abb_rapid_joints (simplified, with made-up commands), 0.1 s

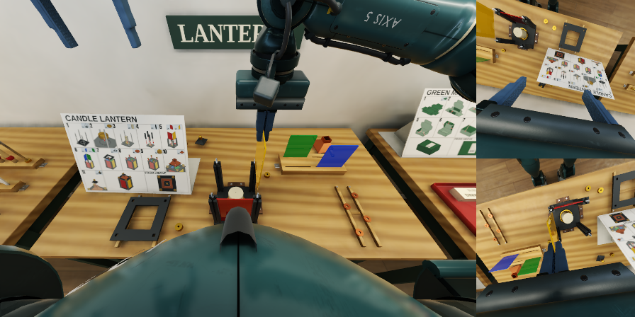R joints 106 25 -82 108 -71 99 -94, 370 -52 346, 0 0 -100, 1 100 0, 2. L joints 147 34 -127 77 -47 101 -148, 462 250 492, 0 0 -100, 0 100 0, 110. Torso joints 500. Base. Head 0 49. Camera 108 0 565, 66 0 -75, 0 -100 0
T_ROB_R: MoveAbsJ [106.0,25.5,-81.6,108.2,-71.4,99.4,-94.2], v10, fine, tool0;
T_ROB_R: g_MoveTo 1.9;
T_ROB_L: MoveAbsJ [146.7,34.4,-127.4,77.3,-47.4,101.1,-148.3], v10, fine, tool0;
T_ROB_L: g_MoveTo 110.0;
Set_torso [500.0];
Set_base [0.0,0.0,0.0];
Set_head [0.1,48.6];

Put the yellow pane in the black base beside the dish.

T_ROB_R: MoveAbsJ [105.5,25.7,-81.9,108.8,-71.9,99.0,-94.0], v40, fine, tool0;
T_ROB_R: g_MoveTo 0.2;
Set_base [0.1,0.0,0.0];
